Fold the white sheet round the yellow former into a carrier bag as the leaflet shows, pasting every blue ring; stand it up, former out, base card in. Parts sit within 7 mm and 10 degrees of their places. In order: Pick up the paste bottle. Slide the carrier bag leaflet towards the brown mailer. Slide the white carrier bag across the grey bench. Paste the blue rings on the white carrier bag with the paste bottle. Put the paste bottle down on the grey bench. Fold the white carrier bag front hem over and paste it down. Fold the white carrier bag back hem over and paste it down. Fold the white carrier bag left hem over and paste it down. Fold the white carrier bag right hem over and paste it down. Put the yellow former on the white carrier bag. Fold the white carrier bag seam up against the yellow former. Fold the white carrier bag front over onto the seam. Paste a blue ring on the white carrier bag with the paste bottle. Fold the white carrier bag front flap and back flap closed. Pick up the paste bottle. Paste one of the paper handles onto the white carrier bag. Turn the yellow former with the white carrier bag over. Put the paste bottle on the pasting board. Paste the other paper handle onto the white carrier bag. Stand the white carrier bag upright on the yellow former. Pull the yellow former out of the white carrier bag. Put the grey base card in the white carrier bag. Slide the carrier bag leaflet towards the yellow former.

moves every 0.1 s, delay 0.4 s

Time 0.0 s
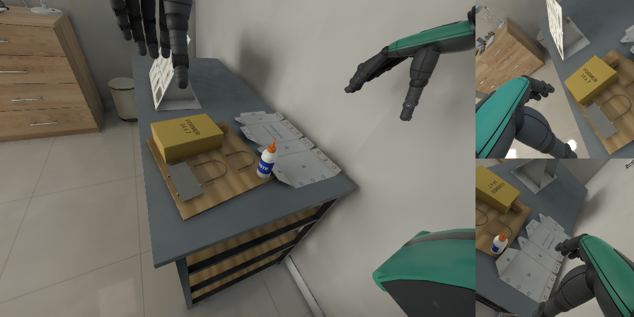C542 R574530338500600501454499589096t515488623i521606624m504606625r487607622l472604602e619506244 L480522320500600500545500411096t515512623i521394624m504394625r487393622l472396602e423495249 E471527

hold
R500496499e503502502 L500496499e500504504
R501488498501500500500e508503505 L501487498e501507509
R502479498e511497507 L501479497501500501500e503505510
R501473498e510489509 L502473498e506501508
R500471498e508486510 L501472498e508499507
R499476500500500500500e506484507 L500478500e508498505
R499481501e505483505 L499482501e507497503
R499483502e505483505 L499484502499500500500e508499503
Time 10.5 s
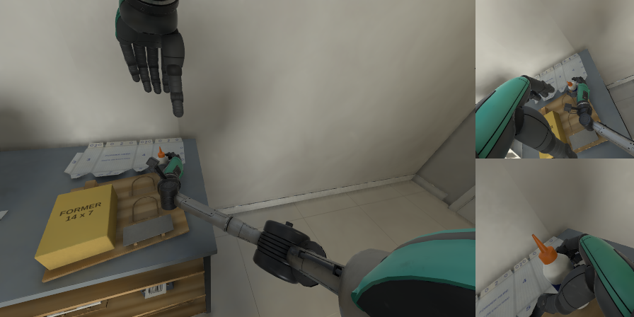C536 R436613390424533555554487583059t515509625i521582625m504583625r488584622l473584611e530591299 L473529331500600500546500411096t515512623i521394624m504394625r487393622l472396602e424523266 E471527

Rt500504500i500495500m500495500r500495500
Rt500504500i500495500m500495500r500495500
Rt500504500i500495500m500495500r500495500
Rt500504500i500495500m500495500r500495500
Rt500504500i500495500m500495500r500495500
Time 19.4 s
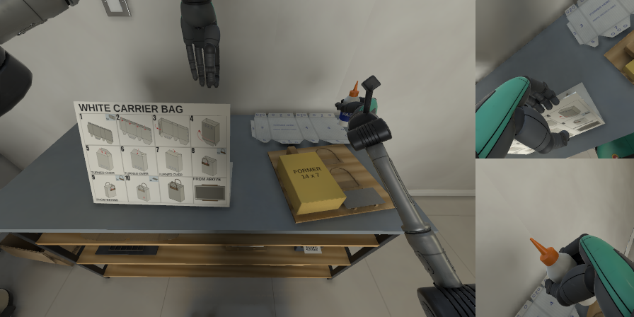C544 R583570385476533591595487529002t515534623i520553624m504549622r488555620l473588610e591593258 L486541356503589455505455411044t515483624i521423625m504424625r488423622l473421609e435514295 E500534

B509552488
B508548489
B507543490
B506537491
B505531492
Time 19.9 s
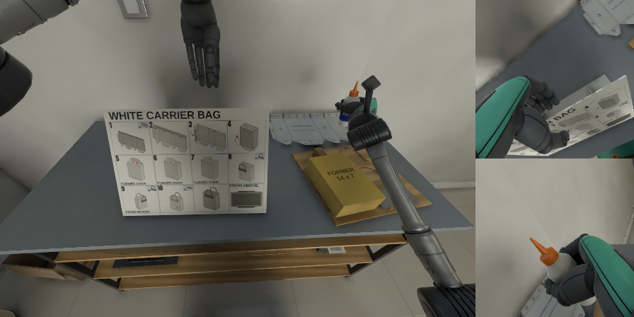C544 R583570385476533591595487529002t515534623i520553624m504549622r488555620l473588610e588593258 L486541356503589455505455411044t515483624i521423625m504424625r488423622l473421609e432514295 E500534

B504526494
B503520495
B502513497
B501507499
hold
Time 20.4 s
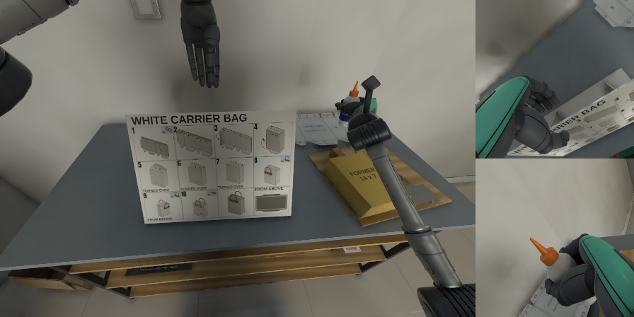C544 R583571385476533591595487529002t515534623i520553624m504549622r488555620l473588610e588593258 L486541356503589455505455411044t515483624i521423625m504424625r488423622l473421609e432514295 E500534

hold
hold
hold
L500502500
L503514503
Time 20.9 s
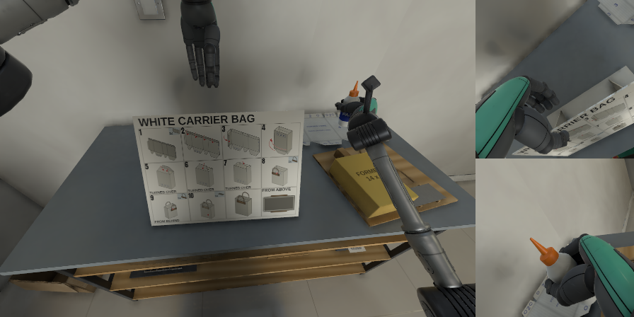C544 R583571385476533591595487529002t515534623i520553624m504549622r488555620l473588610e587593258 L486541356503589455505455411044t515483624i521423625m504424625r488423622l473421609e432514295 E500534

L506526506
L504521504
hold
L500499500
hold
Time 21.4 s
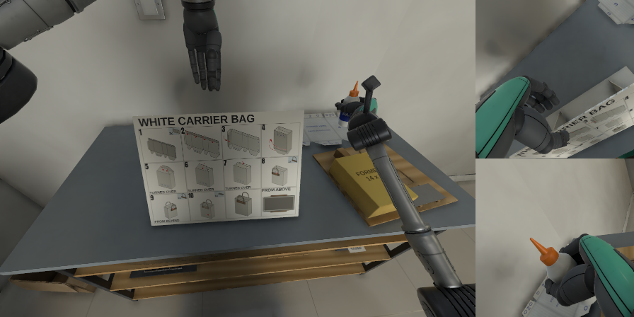C544 R583571385476533591595487529002t515534623i520553624m504549622r488555620l473588610e588593258 L487547358503589455505455411044t515483624i521423625m504424625r488423622l473421609e432517296 E500534

L500499499
hold
hold
L504514489500501501500t500497500i500503500m500502500r500503500l500503500
L508527479t500492500i500508500m500508500r500509500l500509500
